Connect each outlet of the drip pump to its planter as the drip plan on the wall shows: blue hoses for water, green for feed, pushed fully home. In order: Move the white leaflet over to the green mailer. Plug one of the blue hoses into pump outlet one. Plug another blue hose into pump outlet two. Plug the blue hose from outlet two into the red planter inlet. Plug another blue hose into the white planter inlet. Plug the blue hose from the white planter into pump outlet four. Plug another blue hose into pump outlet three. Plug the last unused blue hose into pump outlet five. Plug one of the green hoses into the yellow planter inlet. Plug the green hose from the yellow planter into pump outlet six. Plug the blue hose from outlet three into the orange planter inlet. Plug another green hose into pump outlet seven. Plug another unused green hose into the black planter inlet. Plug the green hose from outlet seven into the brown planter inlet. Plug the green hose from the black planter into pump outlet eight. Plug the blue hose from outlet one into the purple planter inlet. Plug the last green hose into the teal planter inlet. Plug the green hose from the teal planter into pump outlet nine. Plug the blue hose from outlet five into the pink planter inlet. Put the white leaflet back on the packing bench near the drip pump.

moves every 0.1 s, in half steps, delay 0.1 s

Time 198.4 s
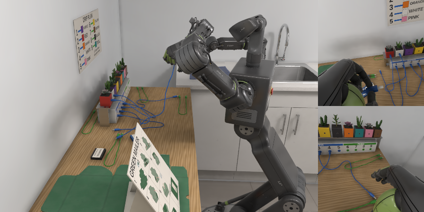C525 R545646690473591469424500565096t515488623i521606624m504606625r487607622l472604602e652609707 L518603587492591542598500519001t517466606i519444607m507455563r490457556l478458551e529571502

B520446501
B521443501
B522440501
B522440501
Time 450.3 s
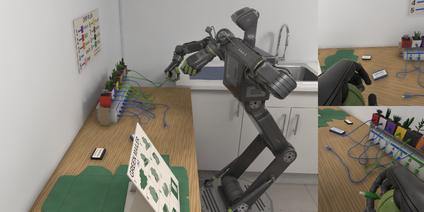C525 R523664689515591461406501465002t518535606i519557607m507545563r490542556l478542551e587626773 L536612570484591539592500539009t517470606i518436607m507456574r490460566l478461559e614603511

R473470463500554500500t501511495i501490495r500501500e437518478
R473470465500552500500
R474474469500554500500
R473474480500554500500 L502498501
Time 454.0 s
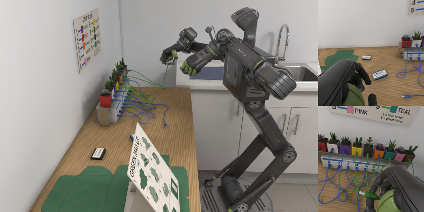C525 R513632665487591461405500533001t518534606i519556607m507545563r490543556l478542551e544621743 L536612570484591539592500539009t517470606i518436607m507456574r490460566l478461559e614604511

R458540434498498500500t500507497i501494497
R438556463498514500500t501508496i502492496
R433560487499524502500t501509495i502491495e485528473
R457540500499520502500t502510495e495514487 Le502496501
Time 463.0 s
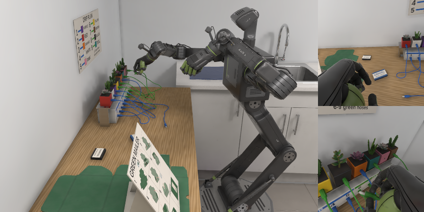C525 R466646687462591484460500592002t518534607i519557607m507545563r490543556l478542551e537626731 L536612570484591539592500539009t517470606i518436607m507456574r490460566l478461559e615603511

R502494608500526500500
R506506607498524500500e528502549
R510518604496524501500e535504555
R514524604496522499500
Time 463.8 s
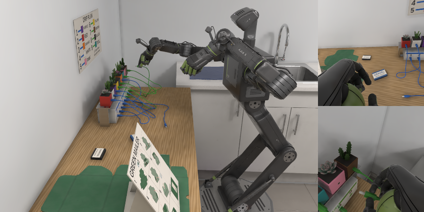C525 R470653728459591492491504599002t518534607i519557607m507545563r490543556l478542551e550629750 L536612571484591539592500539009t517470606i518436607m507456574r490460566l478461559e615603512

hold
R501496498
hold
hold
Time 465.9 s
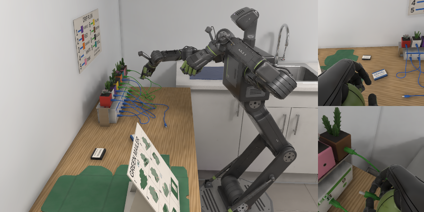C525 R473676725458591493493505600002t518534607i519557607m507545563r490543556l478542551e553639751 L536612570484591539592500539009t517470606i518436607m507456574r490460566l478461559e615603512

R493558504496500501500
R483550508496502501500
R476536512494504499500t501506497i500495497e491508488
R469524515494504499500t501505498e489504486
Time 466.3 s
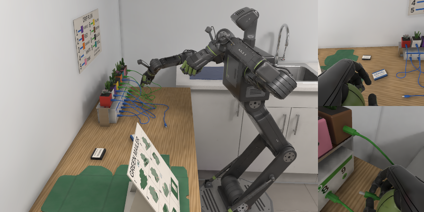C525 R470688726459591491494507600002t518534607i519557607m507545563r490543556l478542551e553643750 L536612570484591539592500539009t517470606i518436607m507456574r490460566l478461559e615603512

R468512520496506501500t501506497e486502485
R470506521498506500500t501507497i501494497e486500485
R483500514500504502500t500506497i501495497
Rt500505498i501496498
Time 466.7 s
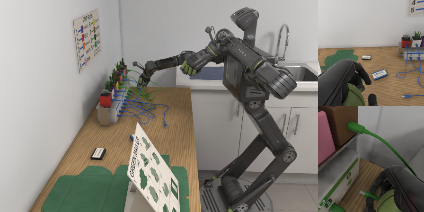C525 R463691730459590490497510599002t519534607i519557607m507545563r490543556l478542551e550643747 L536612570484591539592500539009t517470606i518436607m507456574r490460566l478461559e615603512

hold
hold
R482500504499514496500
R467504508500524492500
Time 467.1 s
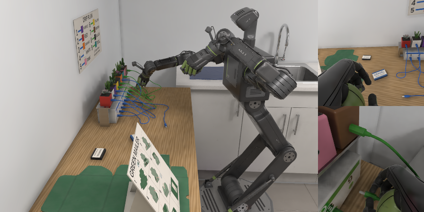C525 R463691731458590491499509600002t518534607i519557607m507545563r490543556l478542551e549643745 L536612570484591539592500539009t517470606i518436607m507456574r490460566l478461559e615603512

R469502501501518494500i501495497
R484498500
R496490499
R500486498
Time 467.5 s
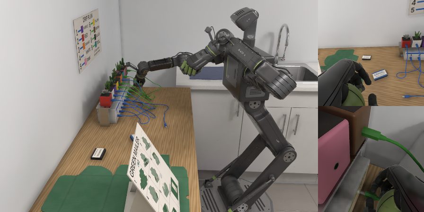C525 R457692732461592496510509599002t518534607i519557607m507545563r490543556l478542551e544643738 L535612570484591539592500539009t517470606i518436607m507456574r490460566l478461559e615603512

R498496500t501507497i501494497
R499508502t501505498i501495498
R496504501
R496496499500502500500
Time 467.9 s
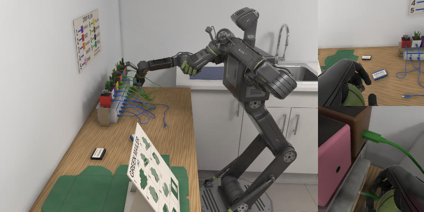C525 R457692732461592495510509599002t518534606i519557607m507545563r490543556l478542551e544643738 L536612570484591539592500539009t517470606i518436607m507456574r490460566l478461559e615603512

Rt501505498i500495497
Rt501507497i500494496
Ri501493496
R500496502t502509496i502492495
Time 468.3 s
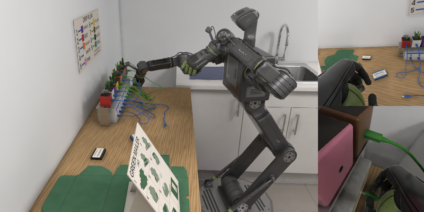C525 R456692731461592496511509599002t518534606i519557607m507545563r490543556l478542551e543643737 L536612570484591539592500539009t517470606i518436607m507456574r490460566l478461559e615603512

R499496502t502512494i503489493l500500501
R494496501498506500500t503519489i504482488m500500501r500500501
R491496496498512500500t503523485i501478483
R488494493500512500500t505523485r499500500
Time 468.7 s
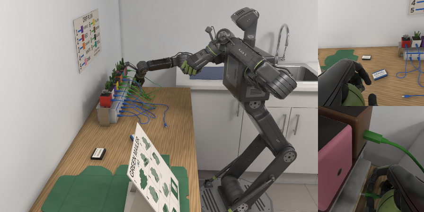C525 R456692732461592496514510598001t515535606i522557608m507545563r490543557l478542551e542643735 L536612571484591539592500539009t517470606i518436607m507456574r490460566l478461559e615603512

R488496494502508500500t507523485i503478483
R489496496500504502500m500500499r500500499l501500499
R487496499
R485496499
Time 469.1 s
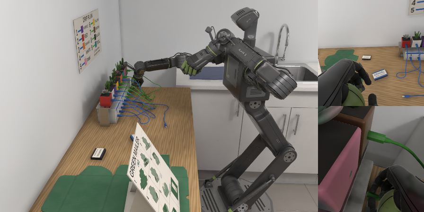C525 R455692731461592499520509598000t515536606i519557608m507545563r490543556l478542551e540643731 L536612570484591539592500539009t517470606i518436607m507456574r490460566l478461559e615603512

R483494498
R481492496
Rt506522485i505478484
R487492495
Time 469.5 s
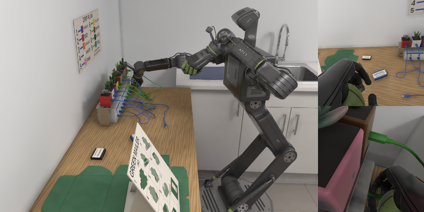C525 R453691731460592499520509598000t515536605i519557608m507545563r490543556l478542551e539642730 L536612570484591539592500539009t517470606i518436607m507456574r490460566l478461559e615603512

R491490496
R500492500500492500500
R507494504500488500500t505517490i504482489
R509496504t501506497i501493497
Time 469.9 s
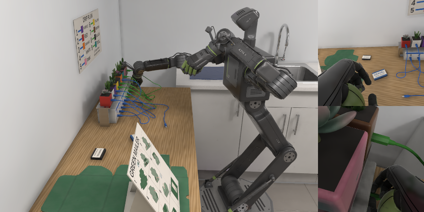C525 R453691731461592498517509598000t515537606i518557608m507545563r490543556l478542551e540642732 L536612570484591539592500539009t517470606i518436607m507456574r490460566l478461559e615603512

Rt499499500i500501500
R504496501500498500500t499497500i500503500
Rt499495499i499505499
R504498501t501494501i499506499m500499505r500499502l500499504
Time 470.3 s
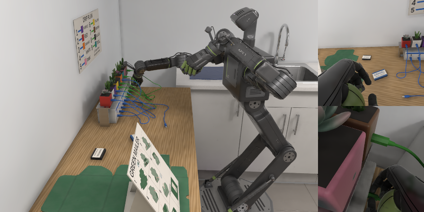C525 R454691732461592497514509599003t514534606i518560609m507545563r490543556l478542551e541642734 L536612570484591539592500539009t517470606i518436607m507456574r490460566l478461559e615603512

Rt502496500m500499506r500498506l500499503
Rt503499501i500502500m500500506r500499504l501498505
Rm499500506l500500503
R506494501501496504500i500499500m499500505r500500502l500500503
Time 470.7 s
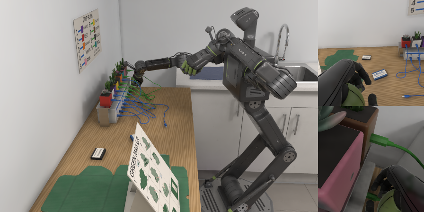C525 R454691732461592497514509599010t516530606i518565608m507544569r490541561l479540555e541642734 L536612570484591539592500539009t517470606i518436607m507456574r490460566l478461559e615603512

R512488499501492506500m500499504l500500503
R516484500499490506500m500500502r500500502l500500502
R516486498499490504500r500500502
R510490500r500500502l500499501
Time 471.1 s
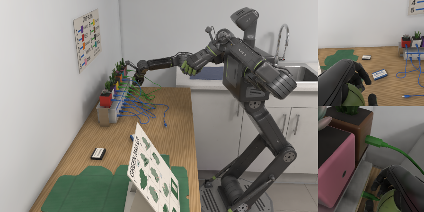C525 R456689731458591495508510599009t517530607i518564608m506543574r490541563l478540558e545643740 L536612570484591539592500539009t517470606i518436607m507456574r490460566l478461559e615603512

Rr500500502
hold
Rr500499501l501500501
R504496499r500499501
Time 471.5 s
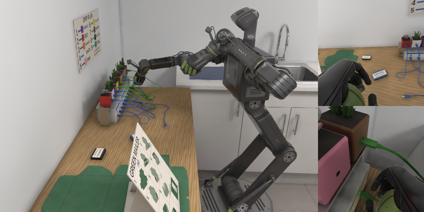C525 R457688731458590494507510599009t517530607i518564608m506544574r490541565l478539559e545642740 L536612570484591539592500539009t517470606i518436607m507456574r490460566l478461559e615603512

R514488489504502501500
R526478480508502500500e499490502
R540468476508494500500
R553462482506488499500
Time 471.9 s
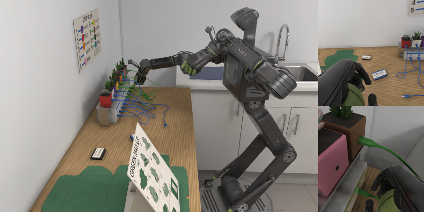C525 R460685728457590498507506600009t517530607i518564608m506544574r490540566l479539560e546641742 L536612570484591539592500539009t517470606i518436607m507456574r490460566l478461559e615603512

R562458486504482499500
R563452488504476499500
R565440487504466501500
R568428484504456501500
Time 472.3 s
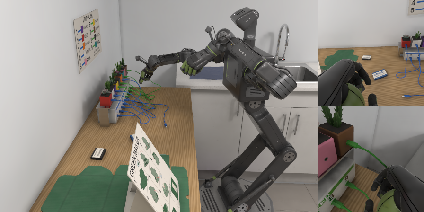C525 R473676724458591494491502600009t517530607i518564608m506544574r490540566l479539560e554638753 L536612570484591539592500539009t517470606i518436607m507456574r490460566l478461559e615603512

R568420482504450499500e554458555
R565422479504448499500
R561438463502448500500
R555458444500448500500
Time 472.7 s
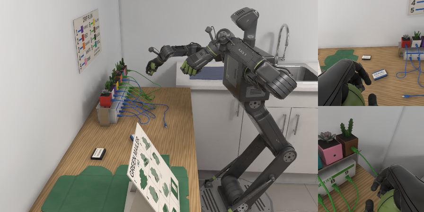C525 R487660719462591482456499590009t517530607i518564608m506544574r490540566l479539560e565630763 L536612570484591539592500539009t517470606i518436607m507456574r490460566l478461559e615603512

R546478424500450500500
R541492410500452500500
R539498403500452500500
R538500405500452500500e483500490
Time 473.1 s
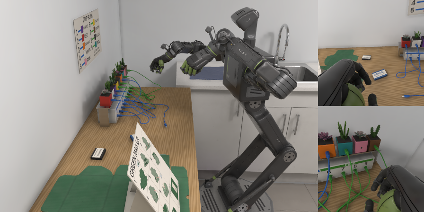C525 R496656702471591470427499568009t517530607i518564608m506544574r490540566l479539560e565630763 L536612570484591539592500539009t517470606i518436607m507456574r490460566l478461559e615603512

R538500405500452498500
R539500405500452498500
R538502405498454500500
R533506404498456500500
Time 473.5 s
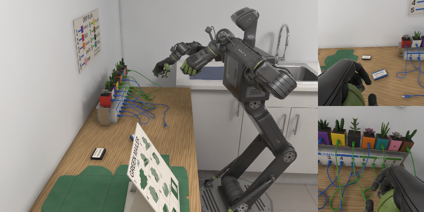C525 R504657680485591462408500538009t517530607i518564608m506544574r490540566l479539560e559631758 L536612570484591539592500539009t517470606i518436607m507456574r490460566l478461559e615603512

R525516404500464500500
R517528404500472500500e449518446
R509538406498480500500
R505542408498486500500
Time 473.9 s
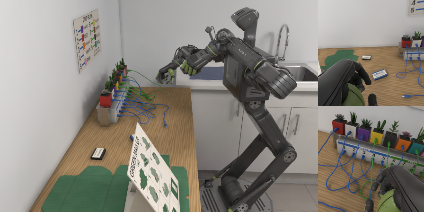C525 R509662659495591459401500513009t517530607i518564608m506544574r490540566l479539560e548636747 L536612570484591539592500539009t517470606i518436607m507456574r490460566l478461559e615603512

R504546409500488500500
R502546409500488500500
R502546409498490500500e468532423
R504546409498490500500e472526424
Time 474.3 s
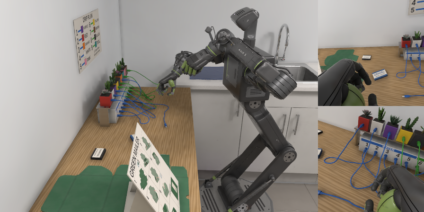C525 R509672638499591459400501504009t517530607i518564608m506544574r490540566l479539560e540643730 L536612570484591539592500539009t517470606i518436607m507456574r490460566l478461559e615603512

R504544409499488502500
R502546411500488502500
R502546411500488500500
R501542416498490500500e491522426
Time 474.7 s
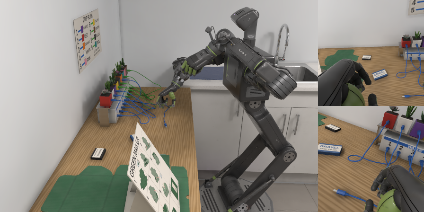C525 R510683618502591459400500495009t517530607i518564608m506544574r490540566l479539560e536650713 L536612570484591539592500539009t517470606i518436607m507456574r490460566l478461559e615603512

R501526451498494500500
R501506485
R501496504
hold
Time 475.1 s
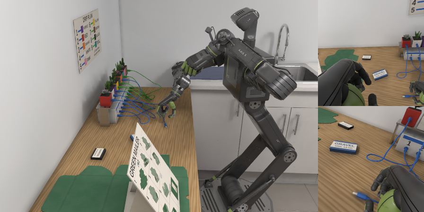C525 R510688608504591459400500491009t517530607i518564608m506544574r490540566l479539560e535651707 L536612570484591539592500539009t517470606i518436607m507456574r490460566l478461559e615603512

hold
hold
R496518482
R492536467500500502500
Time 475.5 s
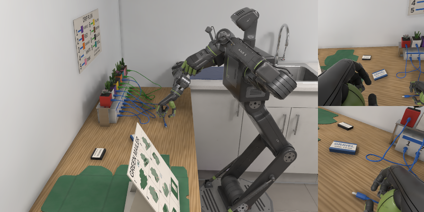C525 R509688608504591459400500491009t517530607i518564608m506544574r490540566l479539560e535652706 L536612570484591539592500539009t517470606i518436607m507456574r490460566l478461559e615603512

R496538474
R499528488
R500524500
R501522504
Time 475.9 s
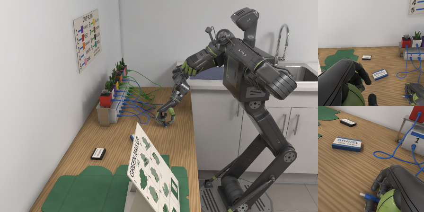C525 R508696603503591459400500491009t517530607i518564608m506544574r490540566l479539560e537656702 L536612570484591539592500539009t517470606i518436607m507456574r490460566l478461559e615603512

R501514504
hold
hold
hold
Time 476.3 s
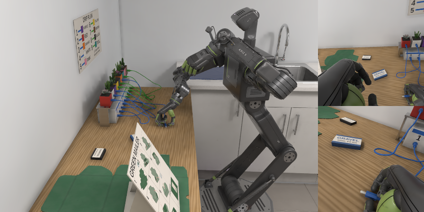C525 R508698603503591459400499491009t518530606i518564608m506544574r490540566l479539560e537656702 L536612570484591539592500539009t517470606i518436607m507456574r490460566l478461559e615603512

Rt500504500i501495500
hold
hold
Rt499503501i500496501
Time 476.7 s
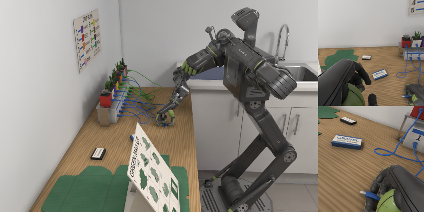C525 R508698603503591459400499491004t518533606i519560607m506544574r490540566l479539560e537657702 L536612570484591539592500539009t517470606i518436607m507456574r490460566l478461559e615603512

Ri500496501
Rt499498500i499500500
Rt500502498i501497497m500500499r500500499l500500499
Rt500506497i501493496m500500497r500500497l500500497
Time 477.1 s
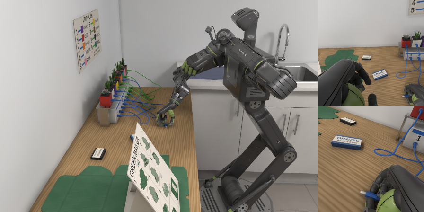C525 R508698603503591459400499491002t518534605i519558606m506544573r490540565l479539559e537657702 L536612570484591539592500539009t517470606i518436607m507456574r490460566l478461559e615603512

R503504503t501509496i502491495
R503492503i501492497m500500497r500500497l501500497
R503478503t500509497i501491497m500500497r500500497l501501497e494484499
R503462505t500508497i501492497m500500497r500500497
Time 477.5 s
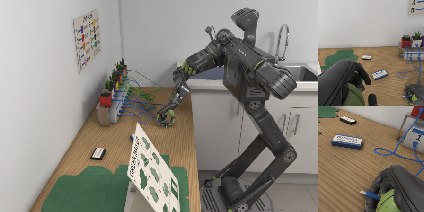C525 R508696603503591459400500491001t518535605i519557607m506544570r490540562l479540556e536655702 L536612570484591539592500539009t517470606i518436607m507456574r490460566l478461559e615603512

R505454511t500504498i501495498m500500497r500500497l500500498
R512436526t500503498i500497498m500500497r500500497l500500498
R518416541i501496498m500500497l500500498e487458534
R519412555t500504498m500500497r500501498l500501498
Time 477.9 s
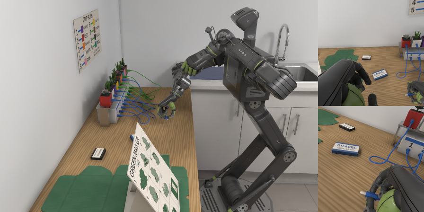C525 R510683608503591459400499491001t518535605i518558608m506544566r491540558l479540553e534649707 L536612570484591539592500539009t517470606i518436607m507456574r490460566l478461559e615603512

R519416563t500505498i501494497
R516430576500502498500t500506497i501493496m500501498l500501499
R513444589500504498500t501507497i502492496r499501499l500501499
R510452596502504500500t501508496i502491495e519468584
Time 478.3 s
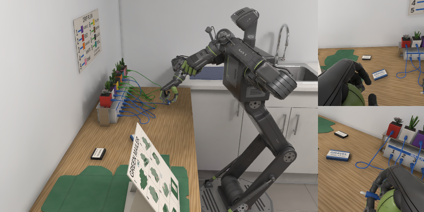C525 R513668623503591458400500493001t518535605i519557608m506545563r490541557l478541552e535642720 L536612570484590539592500539009t517470606i518436607m507456574r490460566l478461559e615603512

R510456598502506500500t502509496i502490495r499501499e526468584
R510458598500506500500t501509496r500502499e535470588
R508458599500506500500t501511495i501489494
R505460600500510498500
